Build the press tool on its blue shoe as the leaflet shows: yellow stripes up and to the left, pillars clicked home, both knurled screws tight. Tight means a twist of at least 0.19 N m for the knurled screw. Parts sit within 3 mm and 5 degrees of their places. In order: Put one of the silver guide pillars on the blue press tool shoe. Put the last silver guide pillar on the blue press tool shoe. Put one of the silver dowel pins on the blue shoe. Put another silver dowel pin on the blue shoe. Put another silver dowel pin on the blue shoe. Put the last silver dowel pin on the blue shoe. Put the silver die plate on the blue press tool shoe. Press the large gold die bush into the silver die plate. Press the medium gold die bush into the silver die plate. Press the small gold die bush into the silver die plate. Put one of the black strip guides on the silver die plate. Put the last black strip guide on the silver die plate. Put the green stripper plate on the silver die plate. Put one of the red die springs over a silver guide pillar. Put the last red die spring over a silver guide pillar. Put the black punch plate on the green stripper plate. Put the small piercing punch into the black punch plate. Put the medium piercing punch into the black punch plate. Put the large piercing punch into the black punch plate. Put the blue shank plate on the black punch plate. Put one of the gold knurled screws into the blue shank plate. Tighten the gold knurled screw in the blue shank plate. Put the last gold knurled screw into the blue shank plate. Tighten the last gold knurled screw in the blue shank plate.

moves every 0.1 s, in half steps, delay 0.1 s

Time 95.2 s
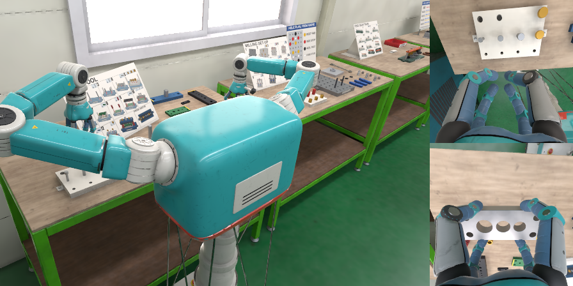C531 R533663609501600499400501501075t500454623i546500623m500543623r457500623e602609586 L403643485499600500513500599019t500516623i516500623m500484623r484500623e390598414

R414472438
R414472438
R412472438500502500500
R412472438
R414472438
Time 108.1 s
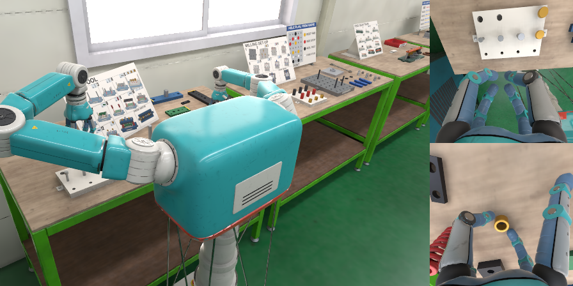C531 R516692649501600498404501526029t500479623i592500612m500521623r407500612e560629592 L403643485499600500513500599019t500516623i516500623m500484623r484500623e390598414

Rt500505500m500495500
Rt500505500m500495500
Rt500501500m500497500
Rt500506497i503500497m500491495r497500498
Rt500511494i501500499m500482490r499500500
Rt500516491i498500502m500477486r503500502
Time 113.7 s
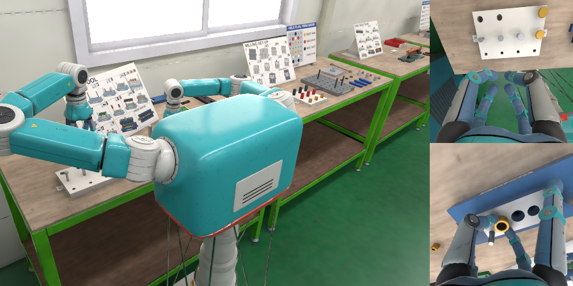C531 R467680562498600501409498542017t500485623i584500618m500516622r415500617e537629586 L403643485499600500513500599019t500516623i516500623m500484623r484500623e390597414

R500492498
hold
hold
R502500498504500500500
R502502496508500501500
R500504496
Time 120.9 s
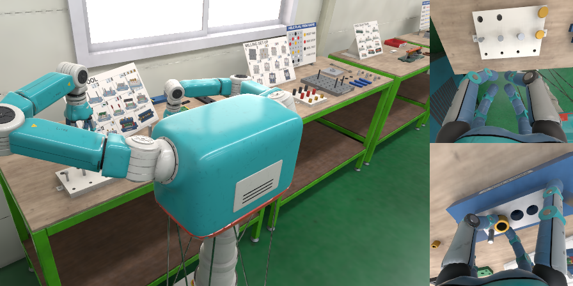C531 R467680561495600505409493542017t500485622i584500618m500516623r416500618e537628586 L403643485499600500513500599019t500516623i516500623m500484623r484500623e390597414

hold
hold
R502500500494500502500
R502504500490500503500
R502506500
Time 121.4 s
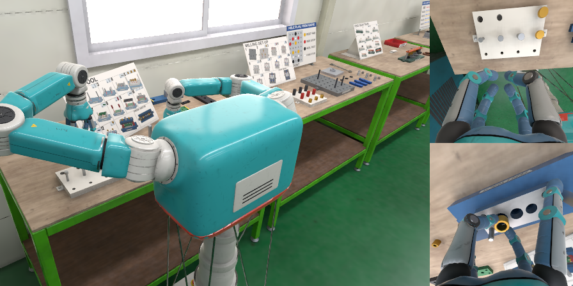C531 R467680562495600503409494542017t500485622i584500618m500516623r416500618e538629586 L403643485499600500513500599019t500516623i516500623m500484623r484500623e390597414

R502508500
hold
hold
hold
R500502500496500498500
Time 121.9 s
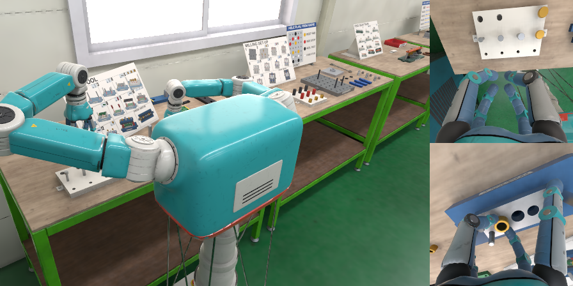C531 R467681562494600500409494542017t500485622i584500618m500516623r416500618e539630586 L403643485499600500513500599019t500516623i516500623m500484623r484500623e390597414

R500502500492500493500
R500502498
R500502498
hold
hold
Rt500508496m500488494
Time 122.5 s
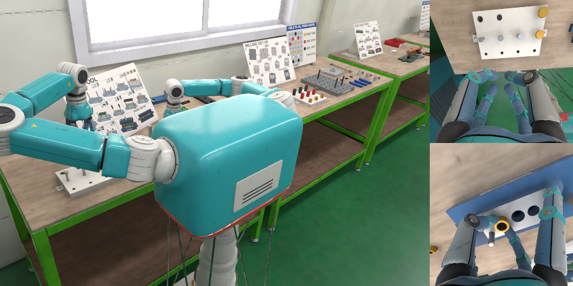C531 R467682562497600497409498542017t500485622i584500618m500516623r416500618e538630586 L404643485499600500513500599019t500516623i516500623m500484623r484500623e390597414

Rt500500501m500499500
Rt500498500m500501500
Rt500497500m500502500
Rt500496500m500503500
Rt500496500m500504500
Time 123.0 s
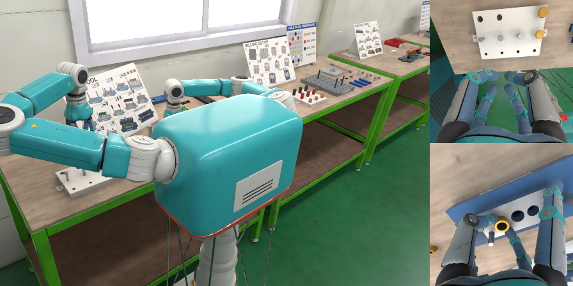C531 R467681562497600497409498542021t500483622i584500618m500518623r416500618e538630586 L403643485499600500513500599019t500516623i516500623m500484623r484500623e390597414

Rt500495500m500505500
Rt500495501
Rm500504500
Rt500496502
R502496498m500503501
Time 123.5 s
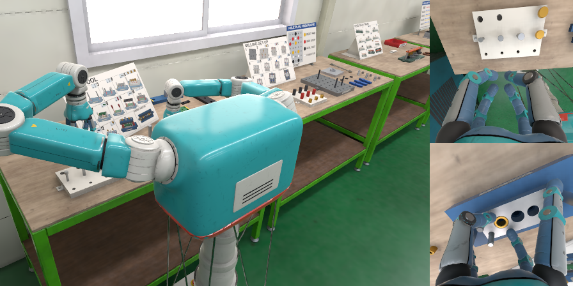C531 R467682562497600497409498542028t500480622i584500618m500522622r416500618e538630586 L403643485499600500513500599019t500516623i516500623m500484623r484500623e390597414

R502486498m500500501
R502480498t500497501
R502478498t500501500i505500496r495500496
R500482498t500501500r494500496
Ri509500493r494500495
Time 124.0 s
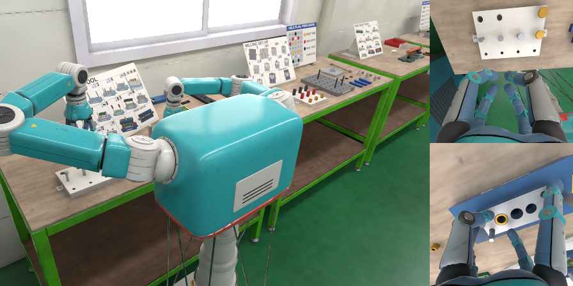C531 R467679562497600497409498542033t500476623i585500618m500523623r415500618e538629586 L403643485499600500513500599019t500516623i516500623m500484623r484500623e390597414

R500494500i509500493r492500494
Ri507500494r493500494
hold
R502488498t500497500i503500497m500503500
R502472498i504500497r497500497
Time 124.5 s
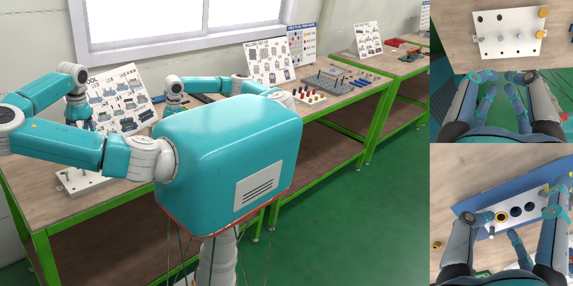C531 R467678562497600497409498542031t500478623i590500613m500522623r406500610e538628586 L403643485499600500513500599019t500516623i516500623m500484623r484500623e390597414

R500452498i504500497m500503500r497500497e500468504
R500436498
R510424507i503500497
R525420520i503500497
R543436537i503500497
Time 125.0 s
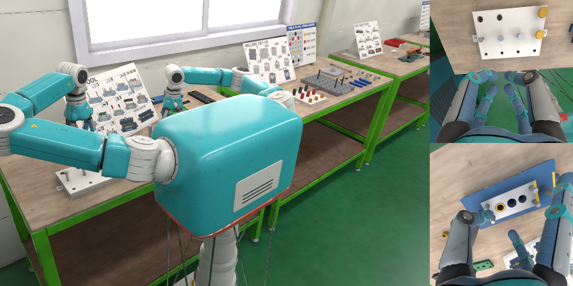C531 R468662563497600497409498542037t500475623i593500611m500525623r406500611e540618588 L403643485500600500513500599019t500516623i516500623m500484623r484500623e390597414

R562470553500498498500i502500498
R574496563
R577506568502498498500
R577508568i502500498
R576506566502498498500i504500496
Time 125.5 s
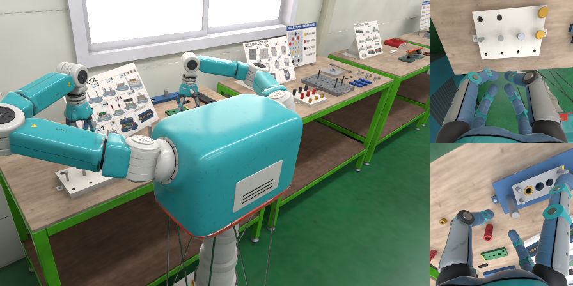C531 R484657577497600498409499541037t500475623i592500612m500526623r406500611e556617592 L403643485500600500513500599019t500516623i516500623m500484623r484500623e390597414

R576506566
R575508568
R576508566500498498500
R575506566502498496500
R574510565e561486490
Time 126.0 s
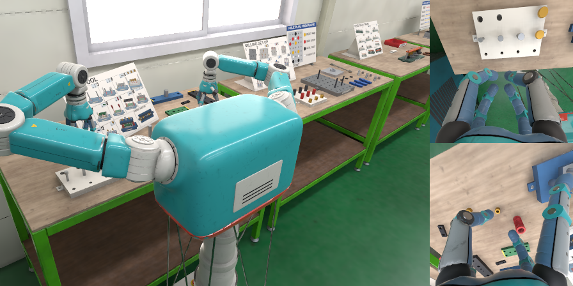C531 R506660598499600498408499539037t500475623i592500612m500526623r406500611e581616592 L403643485499600500513500599019t500516623i516500623m500484623r484500623e390597414

R572518563
R560526552502498498500
R545534539
R528540524
R519544515
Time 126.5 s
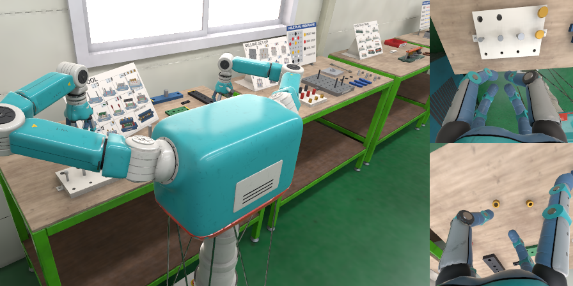C531 R521666612500600500408500539037t500475623i592500612m500526623r406500611e591615590 L404643485499600500513500599019t500516623i516500623m500484623r484500623e390597414

R511548509
R506550502
R502548500
R500542500
R500528498500500500500
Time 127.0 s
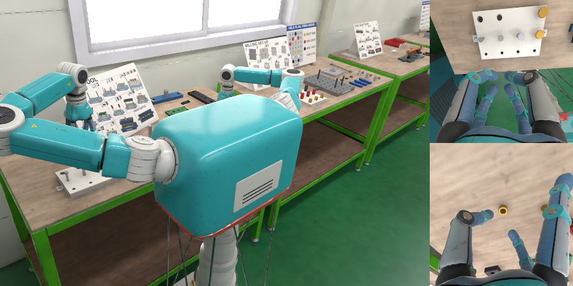C531 R523681614500600500408500539037t500475623i592500612m500526623r406500611e592622590 L403643485499600500513500599019t500516623i516500623m500484623r484500623e390597414

R500510498
hold
hold
R498516498
R496534498498500502500
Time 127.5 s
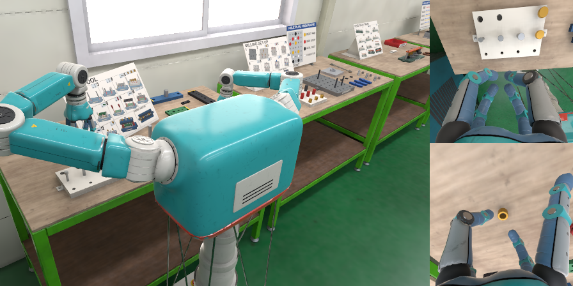C531 R523684614500600500408500539037t500475623i592500612m500526623r406500611e592623590 L403643485499600500513500599019t500516623i516500623m500484623r484500623e390597414

R498538500
R500530502
R502518498
hold
hold
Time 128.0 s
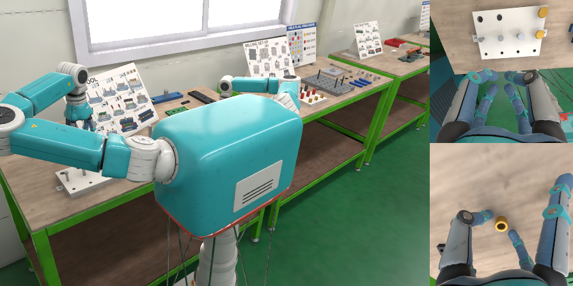C531 R523693614500600499408500539037t500475623i592500612m500526623r406500611e591627590 L403643485499600500513500599019t500516623i516500623m500484623r484500623e390597414

hold
Rt500505500m500495500
hold
Rt500505500m500494500
Rt500505500m500494500
Rt500505500m500494500
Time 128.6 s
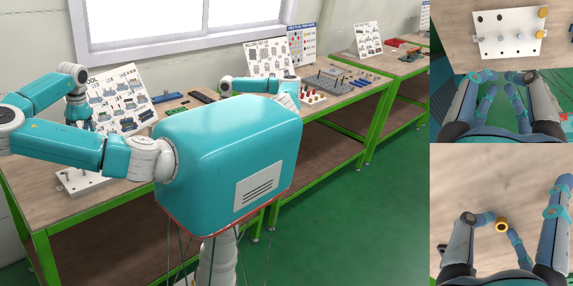C531 R523693614499600499408500539027t500480623i592500612m500521623r406500611e591627590 L403643485499600500513500599019t500516623i516500623m500484623r484500623e390597414

Rt500505500m500494500
Rt500505500m500494500
Rt500505500m500494500
Rt500506497i504500497m500491495r498500498
Rt500511493i501500499m500482489r501500500
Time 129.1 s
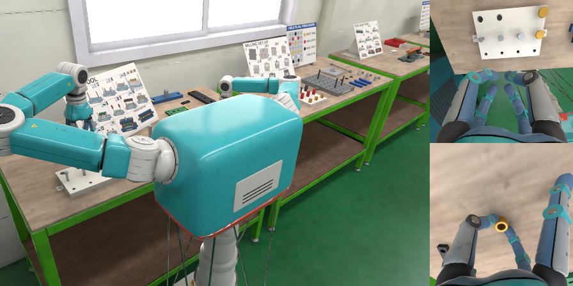C531 R523693614499600499408500539017t500485624i592500612m500516625r406500611e591627590 L403643485499600500513500599019t500516623i516500623m500484623r484500623e390597414

Rt500516490i498500502m500476484r503500503
Ri494500504m500478486r505500504
R500488498t500516491i495500504m500478487r504500503
R500470498i495500504r504500503
R500448500i494500504
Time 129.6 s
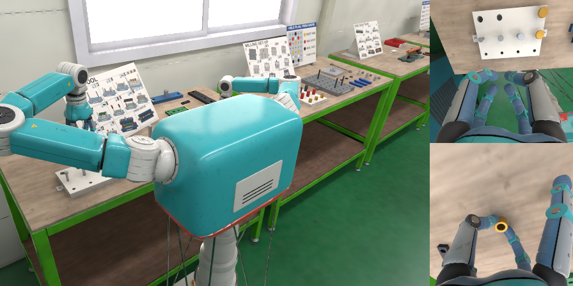C531 R523691614499600499408500539015t500485623i589500615m500514623r412500615e591626590 L403643485499600500513500599019t500516623i516500623m500484623r484500623e390597414

R502430498
R500414498
R500402498i497500502r502500501e502456500
R496398496i496500502e496456502
R487398487e488460501
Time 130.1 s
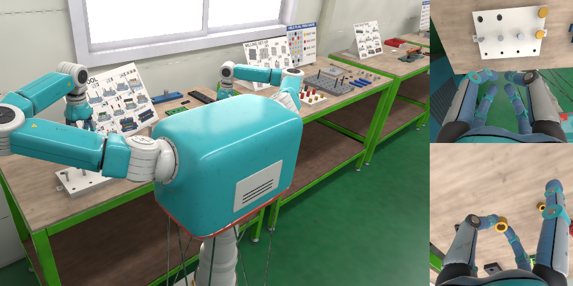C531 R522670614499600499408500539015t500485623i583500619m500514623r415500618e592615590 L403643485499600500513500599019t500516623i516500623m500484623r484500623e390597414

R470416470i498500501r502500501
R449436452500498500500i498500501r504500502
R434464439
R427484431500498500500r504500502
R425496428500498500500r504500502
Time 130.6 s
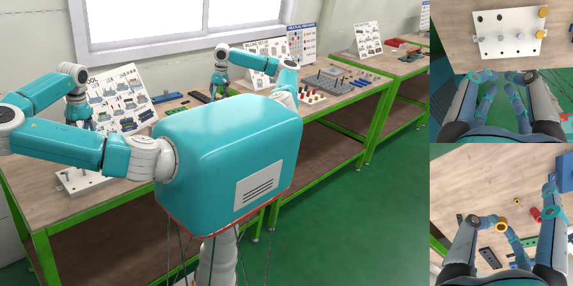C531 R510653603499600499407500537015t500485623i579500621m500514623r419500620e580612592 L403643485499600500513500599019t500516623i516500623m500484623r484500623e390597414

R423498428500496500500
R423496430
R425496428i499500500r502500501
R427498431500498500500e422498494
R425498430
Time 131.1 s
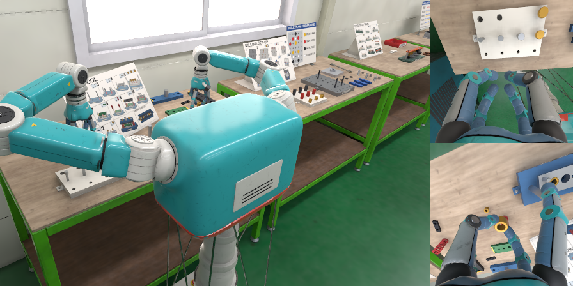C531 R489653583500600499406500535015t500485623i577500621m500514623r423500621e558614593 L403643485499600500513500599019t500516623i516500623m500484623r484500623e390597414

R425496428500498502500i498500501r501500500
R425496428500496502500
R429504433
R434512439
R449522452
